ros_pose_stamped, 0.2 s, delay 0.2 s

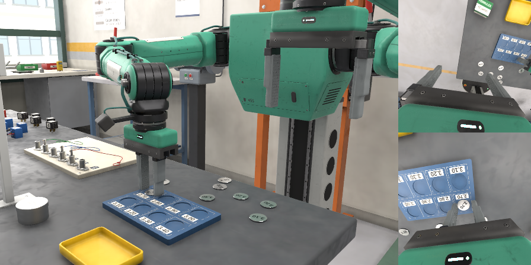R 626 31 23, 0 0 -100, 0 -100 0, 35. L 602 344 223, 0 0 -100, 0 -100 0, 110. Camera 1060 563 298, -71 -66 -23, -68 73 1
right_pose: {position: {x: 0.6262, y: 0.0314, z: 0.0233}, orientation: {x: 1.000, y: 0.001, z: -0.002, w: 0.001}}
right_gripper: {position: 0.0346}
left_pose: {position: {x: 0.6024, y: 0.3444, z: 0.2233}, orientation: {x: 1.000, y: 0.001, z: -0.001, w: 0.001}}
left_gripper: {position: 0.1100}

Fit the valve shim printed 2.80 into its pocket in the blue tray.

right_pose: {position: {x: 0.6263, y: 0.0308, z: 0.0299}, orientation: {x: 1.000, y: 0.001, z: -0.002, w: 0.000}}
left_pose: {position: {x: 0.6024, y: 0.3444, z: 0.2232}, orientation: {x: 1.000, y: 0.001, z: -0.001, w: 0.000}}
